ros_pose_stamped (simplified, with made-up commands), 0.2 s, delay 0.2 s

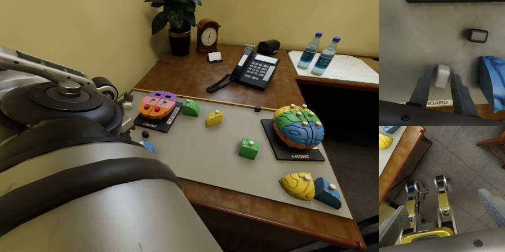R 299 -165 1103, 0 0 -100, 0 -100 0, 110. L 115 502 785, 0 0 -100, 38 -93 0, 30. Base. Head 54 45. Camera 87 66 1230, 41 58 -71, 81 -58 0
right_pose: {position: {x: 0.2993, y: -0.1645, z: 1.1030}, orientation: {x: 1.000, y: 0.000, z: 0.000, w: 0.000}}
right_gripper: {position: 0.1100}
left_pose: {position: {x: 0.1150, y: 0.5022, z: 0.7851}, orientation: {x: -0.982, y: -0.191, z: 0.000, w: 0.002}}
left_gripper: {position: 0.0298}
base: {forward: 0.0000, left: 0.0000, turn_left: 0.000}
head: {pan: 0.948, tilt: 0.784}

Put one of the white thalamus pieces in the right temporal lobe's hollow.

right_pose: {position: {x: 0.2993, y: -0.1646, z: 1.1029}, orientation: {x: 1.000, y: 0.000, z: 0.000, w: 0.000}}
left_pose: {position: {x: 0.1158, y: 0.5021, z: 0.7854}, orientation: {x: -0.982, y: -0.191, z: 0.000, w: 0.002}}
left_gripper: {position: 0.0000}
base: {forward: -0.0001, left: 0.0000, turn_left: 0.000}
